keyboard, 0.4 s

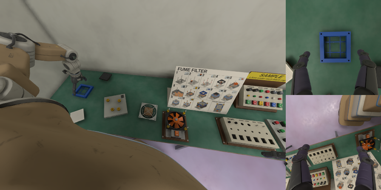R 441 337 -18, 0 100 0, -88 0 47, 126, tips 0 -74 146, 0 74 147. L -489 573 480, -32 94 6, 21 1 98, 126, tips 0 75 146, 0 -74 147. Base. Head 28 55. Camera 649, 0 82 57, 100 0 0

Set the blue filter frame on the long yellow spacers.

L> a12 f18 w6 e1 j1
